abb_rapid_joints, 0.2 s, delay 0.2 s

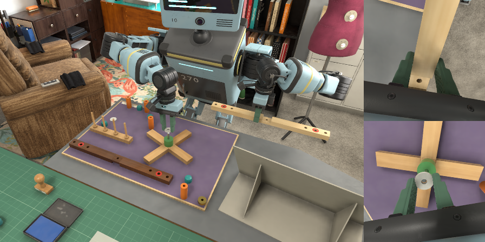R joints 142 10 -101 88 -72 78 76, 511 28 114, 9 8 -99, 0 -100 -8, 27. L joints 132 81 -75 139 112 -106 -27, 314 330 134, 0 0 -100, -100 -1 0, 33. Torso joints 355. Base. Camera 1235 411 798, -71 -32 -62, -42 91 1
T_ROB_R: MoveAbsJ [142.2,9.7,-101.2,88.0,-72.4,77.8,75.6], vmax, fine, tool0;
T_ROB_R: g_MoveTo 26.9;
T_ROB_L: MoveAbsJ [132.1,80.7,-74.7,139.5,112.0,-105.6,-27.5], vmax, fine, tool0;
T_ROB_L: g_MoveTo 33.5;
Set_torso [355.4];
Set_base [0.0,0.0,0.0];

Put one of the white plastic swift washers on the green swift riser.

T_ROB_R: MoveAbsJ [141.4,9.8,-101.7,88.5,-73.0,77.0,75.9], vmax, fine, tool0;
T_ROB_R: g_MoveTo 0.5;
T_ROB_L: MoveAbsJ [132.1,80.6,-74.7,139.5,112.1,-105.8,-27.3], vmax, fine, tool0;
T_ROB_L: g_MoveTo 23.8;
Set_base [0.0,-0.1,0.0];
